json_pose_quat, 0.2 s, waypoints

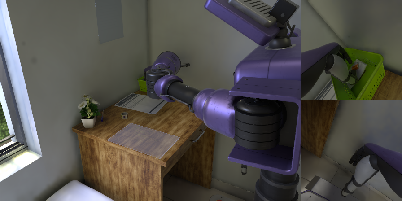R 204 -329 466, 0 0 -100, 3 -100 0, 118, tips 16 -21 214, 37 123 219, 7 123 219, -22 124 213, -48 128 191. L 885 -429 771, 22 -14 -97, -86 45 -26, 19, tips 29 -50 197, 30 -114 198, 11 -76 130, -17 -71 116, -37 -68 105. Camera -24 1036 1445, 50 -76 -41, -84 -54 -2
{"right": {"position": [0.204, -0.329, 0.466], "rotation": [0.001, 1.000, 0.014, -0.002], "gripper": 0.118, "thumb": [0.016, -0.021, 0.214], "index": [0.037, 0.123, 0.219], "middle": [0.007, 0.123, 0.219], "ring": [-0.022, 0.124, 0.213], "little": [-0.048, 0.128, 0.191]}, "left": {"position": [0.885, -0.429, 0.771], "rotation": [0.057, -0.513, 0.849, -0.116], "gripper": 0.019, "thumb": [0.029, -0.050, 0.197], "index": [0.030, -0.114, 0.198], "middle": [0.011, -0.076, 0.130], "ring": [-0.017, -0.071, 0.116], "little": [-0.037, -0.068, 0.105]}}

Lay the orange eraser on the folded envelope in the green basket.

{"right": {"thumb": [0.016, -0.022, 0.215], "index": [0.037, 0.124, 0.220], "middle": [0.007, 0.123, 0.220]}, "left": {"position": [0.884, -0.429, 0.785], "rotation": [0.058, -0.513, 0.849, -0.117], "gripper": 0.018, "thumb": [0.029, -0.051, 0.197], "ring": [-0.017, -0.071, 0.115]}}
